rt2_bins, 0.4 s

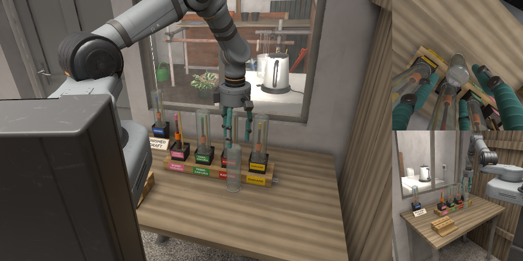R 501 -288 222, 0 0 -100, -92 40 0, 75. Base. Camera -339 -234 723, 87 8 -48, 6 -100 -5

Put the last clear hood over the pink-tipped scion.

0 128 128 125 128 128 128 105 128 128 128
